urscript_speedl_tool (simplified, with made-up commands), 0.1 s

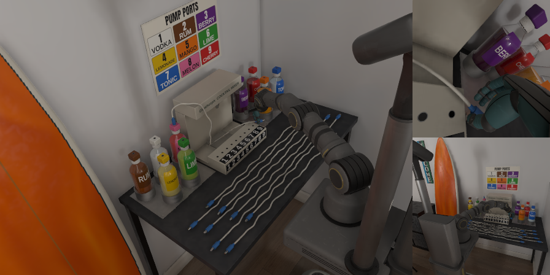R 133 1006 1384, 4 100 1, -12 0 99, 24, tips 13 21 104, 20 58 106, 5 57 105. Base. Camera 1072, -7 62 78, 99 11 0

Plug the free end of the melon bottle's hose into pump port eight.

speedl(in_tool([0.000, 0.000, 0.000, 0.00, -0.01, -0.16]), a=5)
rq_move(204)
set_thumb([0.000, 0.020, 0.000])
set_index([0.000, -0.020, 0.000])
set_middle([0.000, -0.020, 0.000])
set_base([0.000, 0.000, 0.00])
